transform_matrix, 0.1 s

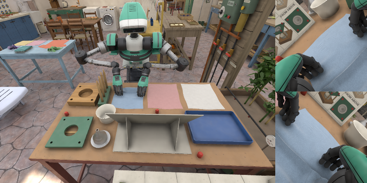R 462 -109 16, 5 3 -100, 98 20 5, 62, tips 15 9 124, 21 86 125, 4 86 125, -12 87 122, -27 85 110. L 477 53 17, 4 -6 -100, -96 27 -5, 60, tips 15 -11 124, 21 -86 126, 4 -87 125, -12 -86 122, -28 -89 109. Base. Camera 1293 76 696, -77 -4 -63, -3 100 -3
right matrix: -0.199 0.979 0.048 0.462 0.980 0.198 0.025 -0.109 0.015 0.052 -0.999 0.016; gripper: 0.062; thumb: 0.015 0.009 0.124; index: 0.021 0.086 0.125; middle: 0.004 0.086 0.125; ring: -0.012 0.087 0.122; little: -0.027 0.085 0.110
left matrix: -0.272 -0.961 0.038 0.477 -0.961 0.270 -0.058 0.053 0.046 -0.053 -0.998 0.017; gripper: 0.060; thumb: 0.015 -0.011 0.124; index: 0.021 -0.086 0.126; middle: 0.004 -0.087 0.125; ring: -0.012 -0.086 0.122; little: -0.028 -0.089 0.109
base: 0.000 0.000 0.000

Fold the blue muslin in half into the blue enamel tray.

right matrix: -0.199 0.979 0.048 0.454 0.980 0.198 0.025 -0.110 0.014 0.052 -0.999 0.015; gripper: 0.066; thumb: 0.015 0.005 0.125; index: 0.021 0.087 0.125; middle: 0.004 0.086 0.126; ring: -0.012 0.086 0.122; little: -0.028 0.089 0.109
left matrix: -0.272 -0.961 0.039 0.470 -0.961 0.270 -0.058 0.054 0.045 -0.053 -0.998 0.015; gripper: 0.066; thumb: 0.015 -0.005 0.124; middle: 0.004 -0.086 0.125; ring: -0.012 -0.087 0.122
